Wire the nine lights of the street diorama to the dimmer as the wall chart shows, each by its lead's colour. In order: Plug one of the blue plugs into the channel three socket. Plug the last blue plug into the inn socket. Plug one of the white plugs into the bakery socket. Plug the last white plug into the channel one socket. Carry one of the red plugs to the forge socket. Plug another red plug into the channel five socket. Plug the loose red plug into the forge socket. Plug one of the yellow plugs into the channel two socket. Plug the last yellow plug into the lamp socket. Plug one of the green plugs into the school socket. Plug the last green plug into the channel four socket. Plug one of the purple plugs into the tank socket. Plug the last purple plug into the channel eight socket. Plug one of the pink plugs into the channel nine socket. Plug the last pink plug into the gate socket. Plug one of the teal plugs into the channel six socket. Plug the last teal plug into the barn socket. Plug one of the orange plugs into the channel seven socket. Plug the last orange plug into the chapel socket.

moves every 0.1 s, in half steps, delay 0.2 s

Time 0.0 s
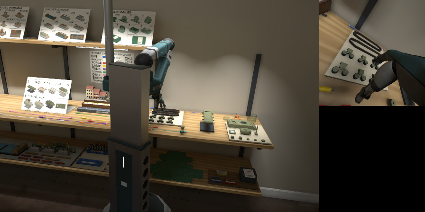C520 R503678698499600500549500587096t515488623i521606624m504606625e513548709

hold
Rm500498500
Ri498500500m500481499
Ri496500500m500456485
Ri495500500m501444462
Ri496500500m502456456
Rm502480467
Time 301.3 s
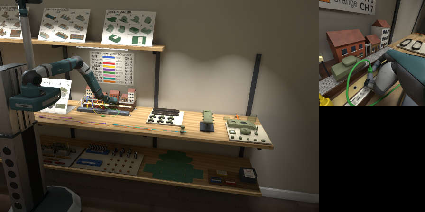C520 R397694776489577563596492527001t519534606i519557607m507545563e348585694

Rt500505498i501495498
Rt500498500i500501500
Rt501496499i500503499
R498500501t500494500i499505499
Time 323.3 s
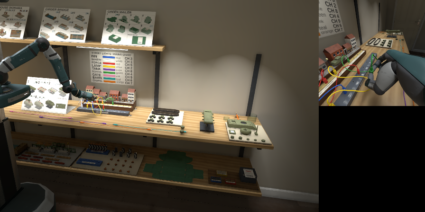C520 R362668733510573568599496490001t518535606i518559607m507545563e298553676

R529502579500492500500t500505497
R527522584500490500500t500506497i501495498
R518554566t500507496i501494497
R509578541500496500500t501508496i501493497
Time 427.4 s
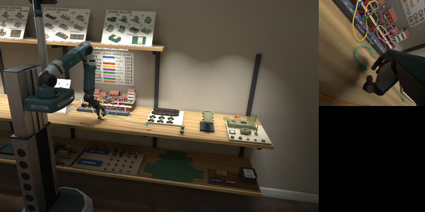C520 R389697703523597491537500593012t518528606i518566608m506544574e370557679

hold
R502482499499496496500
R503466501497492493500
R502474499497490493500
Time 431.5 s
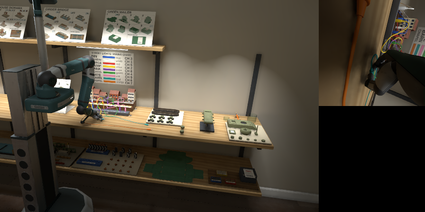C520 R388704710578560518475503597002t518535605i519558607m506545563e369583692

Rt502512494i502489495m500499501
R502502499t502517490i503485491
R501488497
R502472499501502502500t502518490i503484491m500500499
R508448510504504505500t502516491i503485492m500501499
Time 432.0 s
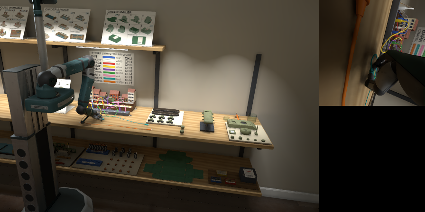C520 R388703710578560518475504597001t518535606i518558607m506544564e369582692

R511432519507508512500t501512493i502489494m500501498
R511426524516518526500t501508495i501493496
R507426523523528538500
R499432515528532545500
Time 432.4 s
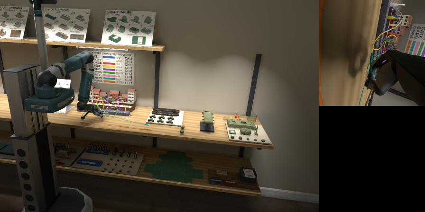C520 R389693713575564517480498598002t518535606i518558607m506545563e366567688

R495438510528534547500
R494444507528536547500
R495448508530536546500
R497452514530536546500
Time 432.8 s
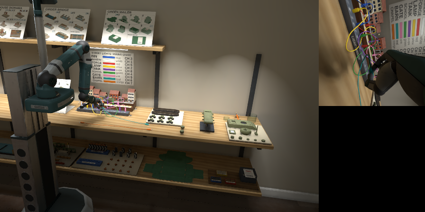C520 R388678716550585517512474596002t518535606i518558607m506545562e362551680

R501458521528536547500t501510495i501492496m500500501
R509466529528536547500t501512494i502491495
R513474536530536546500t501513493i502489494
R515480541530536546500t502515492i503487493
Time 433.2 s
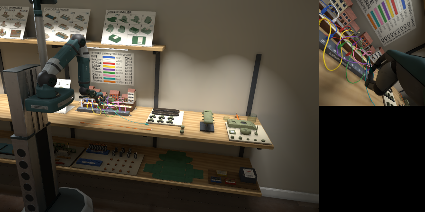C520 R387670720528593525543465583002t518535606i518558607m506545562e359542674

R519486544530536546500t502517490i503486491
R521492550530536546500t503518489i504484490
R520498554530534546500
R519506557530534546500t503519488
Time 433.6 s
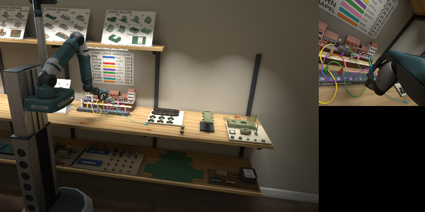C520 R389666729504591541574470560001t518535606i518558607m506545563e359542674

R518516559528534545500
R513546559524526540500
R507574553519518529500
R501588538510510515500
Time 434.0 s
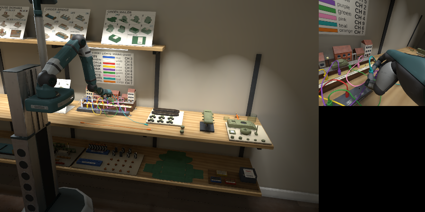C520 R393670744486577562594491533001t518535606i518558607m506545563e361550680

R498584522504502505500
R496566508
R500548500
R501526497t502518490i503485491
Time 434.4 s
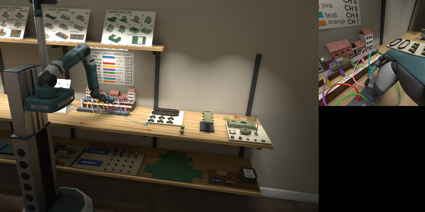C520 R392686751483573566596497529001t518535606i518558607m506545563e365566689

Rt501513493i502488494m500500499
Rt501509495i502492496
hold
hold
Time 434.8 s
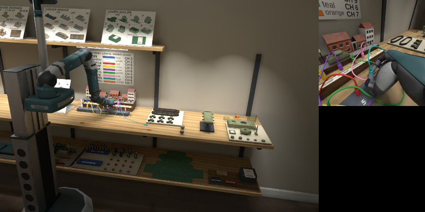C520 R392690750483573566596496529001t518535607i518558608m506545562e365569690

R500500500
hold
R500502500498500501500
R498504501496498500500
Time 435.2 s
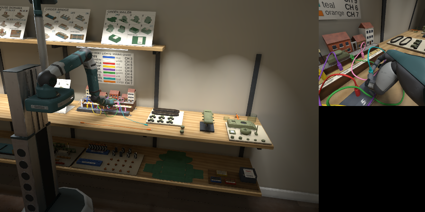C520 R393690751483573566596496529001t518535606i520558608m506545562e365569690

R499506503495496498500
R499506503493496498500
R498506501
R500506500497498499500
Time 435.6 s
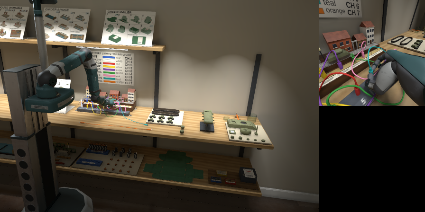C520 R392692751482576563595497531001t518535606i520558608m506545562e365569690

R500510500
R500510500
R499508498
R502506495t501511495i501490495m500500501
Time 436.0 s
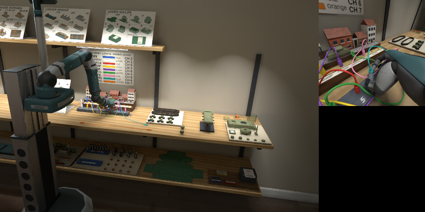C520 R392693751482577562595496532001t518535606i520558608m506545562e365570690

R504504494500502500500t501513493i501488493
Rt501515492i502487492
Rt501517490i503485491
Rt501518489i503484490
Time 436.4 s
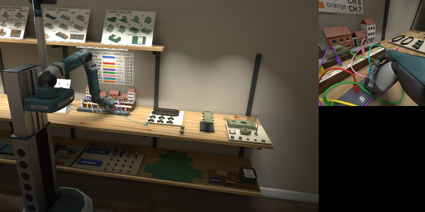C520 R393694750482576562595496532001t519535607i518558608m506545563e366571690

Rt501519488i504483489
hold
R497502497
R497504497
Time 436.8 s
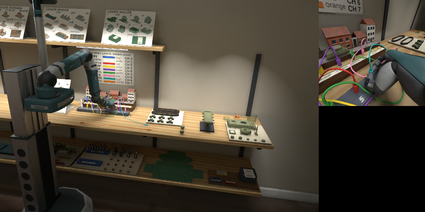C520 R393694750482576562595496532001t519535607i519558608m506545563e366571690

R499508496
R499510496498500501500
R499512496
R499514496
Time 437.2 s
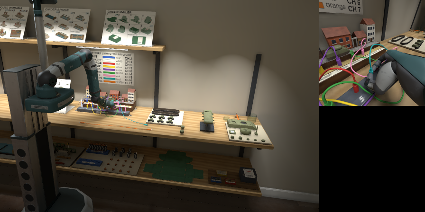C520 R393694750482576562595496532001t519535607i518558607m506545563e366571690

R499514496
R499516496
R499518496
R499516498
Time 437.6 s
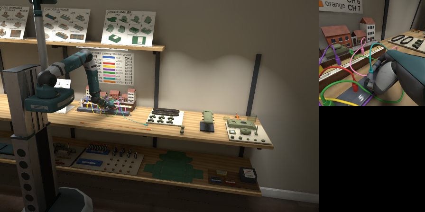C520 R393695750482576562595496532001t520535606i518558607m506545563e366572691

R497516499
R498514501
R498514501
hold
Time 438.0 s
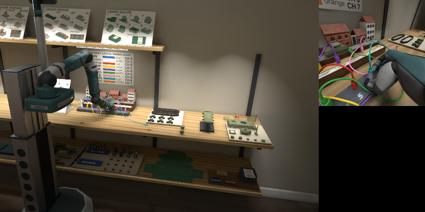C520 R393696750482577562595496532001t520535606i518557607m506545563e366573691

R499514498
hold
hold
R498506501
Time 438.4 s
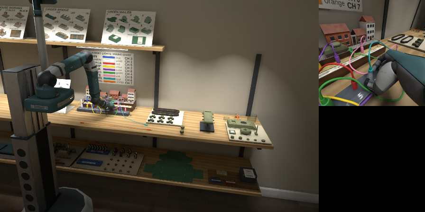C520 R393697750482576562595496531001t520535606i518557607m506545563e366573691

R499500503t500519489i503484490
R499498503t499513493i502489494m500499502
Rt498502498i500500498m500498507
Rt498494500i499507500m500500508
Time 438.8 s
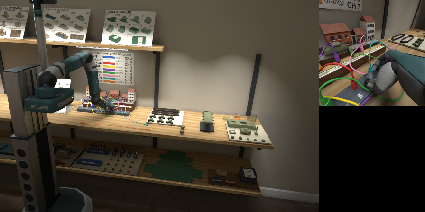C520 R393696750482577561595497532001t520535607i519558608m506545563e366573691

Rt498492500i499509500m500499509
Rt499491501i499509501
Rt499496500i499504500
Rt500499500
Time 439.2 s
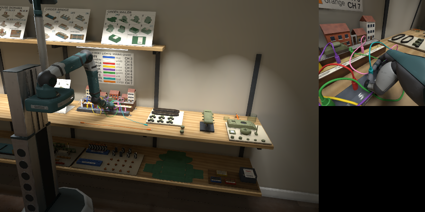C520 R393696750482577562595497532009t518530606i518564607m506544572e366573691

R501498497i500499500
R505490485500502500500
R507478474500504500500
R506452476500504500500
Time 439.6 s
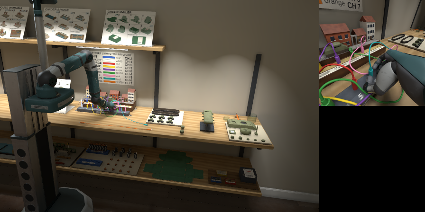C520 R393695749483577562595497531012t517527606i517566608m506543574e367572690

R504426483
R500400489500502500500
R493386488
R479390467
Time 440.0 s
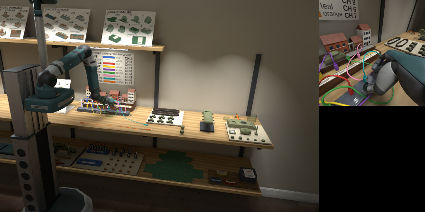C520 R394681745484577562596497529012t517527606i517566608m506543574e364558684

R466406444
R456434429500502500500
R453460426
R459476436
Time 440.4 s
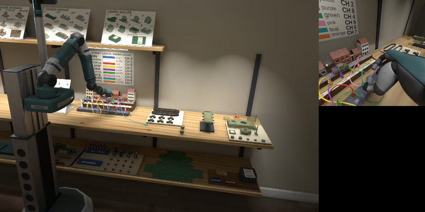C520 R388661734485576563596496528012t517527606i517566608m506543574e357539671

R469484452
R481492473
hold
hold
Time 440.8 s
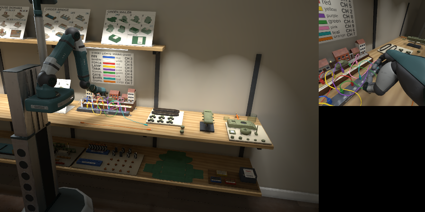C520 R382657723485576563596496528012t517527606i517566608m506543574e353533666

hold
hold
hold
B504500500
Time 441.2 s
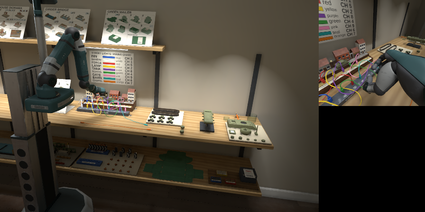C520 R382657723485577563596496528012t517527606i517566608m506543574e353533666

B517500500
B531500500
R507502497 B537500500
B532500500
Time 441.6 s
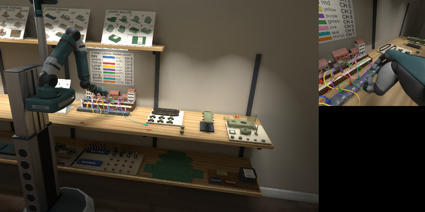C520 R387657723485577562596496528012t517527606i517566608m506543574e360533665

B517500500
R492498501500500500500
hold
hold
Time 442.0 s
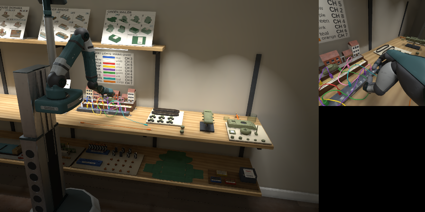C520 R397657721485577562596497528012t517527606i517566608m506543574e368533664

hold
hold
hold
hold
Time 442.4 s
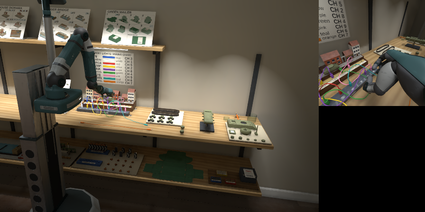C520 R396657721485576563596497528012t517527606i517566608m506543574e368533664

hold
R523508498494500496500
R545516496489500493500
R567524492484500491500
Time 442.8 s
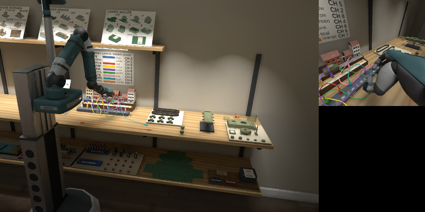C520 R398658721485578561596496528012t517527606i517566608m506543574e369534664

R584532486479500489500
R601536479475500486500
R613540471474498486500
R618540462472498487500
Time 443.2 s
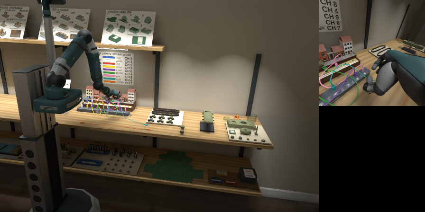C520 R415664718492587549595493529012t517527606i517566608m506543574e377538664

R618540456471498490500
R615540448471496492500
R611540444471496492500
R609542436474496493500
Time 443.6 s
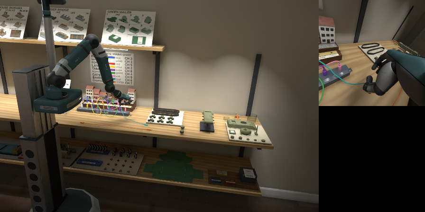C520 R439674710498595530594492533012t517527606i517566608m506543574e389545661

R607542432474496495500
R601544428475494496500
R592546427476494498500
R578548435480496499500
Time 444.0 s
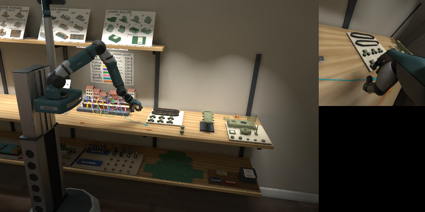C520 R461683696500599511593496538012t517527606i517566608m506543574e401554656

R559550446487496499500
R532550467493498498500
R511546485
R502528495
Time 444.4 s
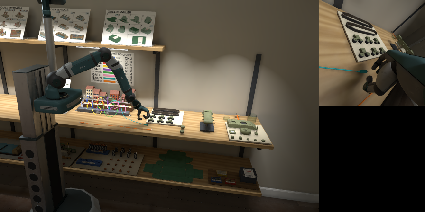C520 R474694685500600500591500540012t517527606i517566608m506543574e409565652

hold
hold
hold
R506506515500498500500
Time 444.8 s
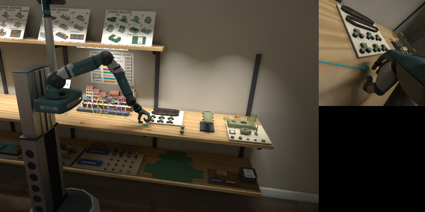C520 R474698685500600500591500540012t517527606i517566608m506543574e410568652

R512514527500496500500
R513528529500496500500
R511536524500496500500t500504500i500496500
R505534513t500502499i500498499
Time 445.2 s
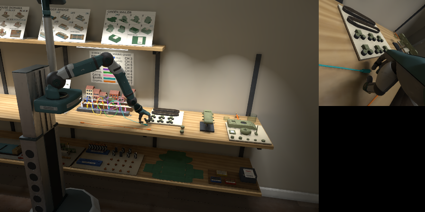C520 R476701689500600500591500542012t517527606i517566608m506543574e411572654

R502526506t500504500i500497500
R501514502t500501500
Rt500501501
Rt500500499i500499500
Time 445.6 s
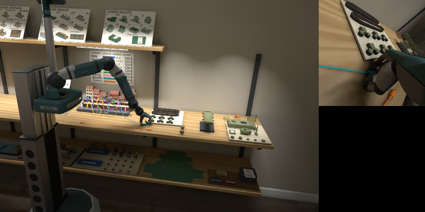C520 R477706691500600500590500543007t518531606i518563607m506543574e412578656

Rt500502499i500497499m500500497
hold
Rm500500497
Rt500502500i500497500m500500497
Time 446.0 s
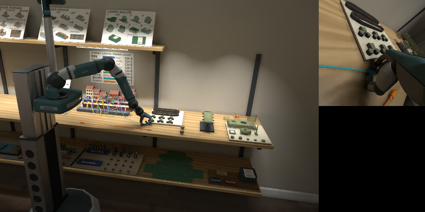C520 R477706691500600500590500543005t517532605i518561607m507543572e412578656

Rm500500497
Rm500500497
Rt500502499i500498499m500500497
R499498498t501504499i501497499m500500497
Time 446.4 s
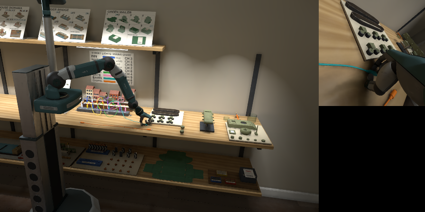C520 R477706691500600500590500543003t517533606i518560607m507543568e412578656

R499488498t501504498i501496498m500500497
R500472500i501496499m500501498
R495452508497494499500t500504498i500496499m500501498
R487436518494486496500
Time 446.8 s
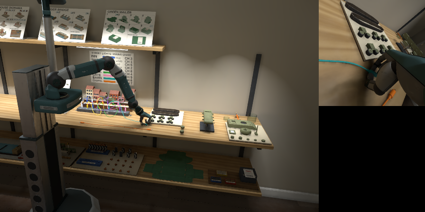C520 R477703691500600500590500543001t518535605i519558606m507543565e412575655

R479420529490476491500t500504499i500496499m500501498
R469418542485466489500t500504499i501495498
R460446553482456485500t500505499
R454486560478452482500
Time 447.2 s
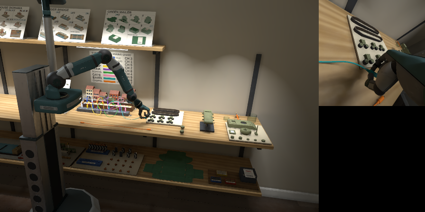C520 R472686698509599492579498561001t518535606i518558607m507545563e405562657

R455538557481454484500
R462574546484460485500
R480582527489476489500
R497570510495490493500
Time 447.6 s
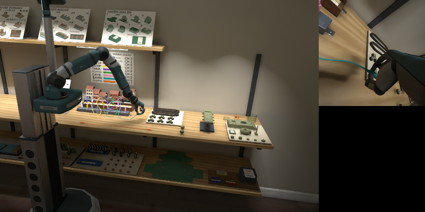C520 R465693707523596484558499581001t518535606i519558607m507545562e402566664

R506552500
R507536495
R503518497
Rt501504498i501496498
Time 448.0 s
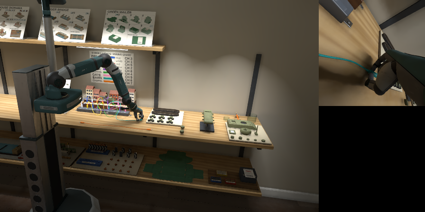C520 R465705708526595483554500584001t518535606i519558607m507545562e405576667

R500502500497492493500t500501500i500499500
R500502500493484486500t500499500i500501500
R497502499488476479500t500498500i500502500
R497502499486470473500
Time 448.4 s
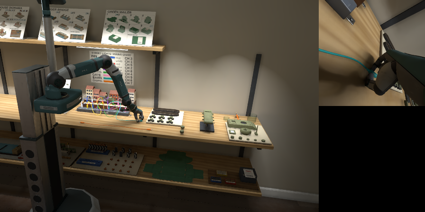C520 R466705708532593483549499587002t517535606i519558608m507545562e405576667

R499502498484468470500i500501500
R500504500484470468500
R499504498486474473500
R499504498488482479500t500504501i500497502m500499512
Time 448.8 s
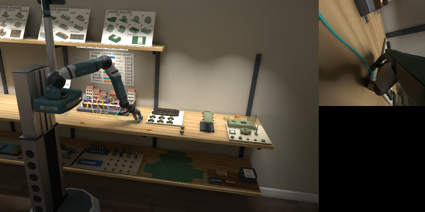C520 R466705708555582483529500596004t518533606i519559607m507545562e405578668

R499504498493490488500i500497501
Rt500500501i500499501
Rt501501499i500500499m500500503
Rt501503497i501497498m500500498
